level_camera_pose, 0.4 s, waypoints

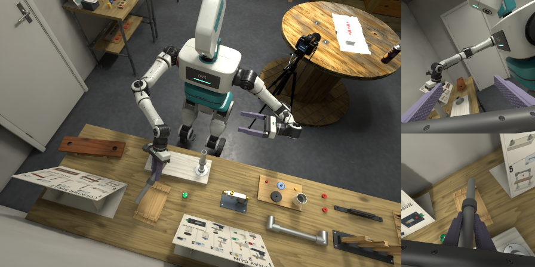R -182 1022 328, -17 81 -56, -66 33 67, 26. L 252 860 572, -97 7 25, 26 32 91, 128. Base. Camera 1194, 4 87 50, 100 -5 0
R455755332483581444434533567026 L563715393403507525526532591128 B500500500

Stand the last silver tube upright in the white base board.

R452740344496590456470541586000
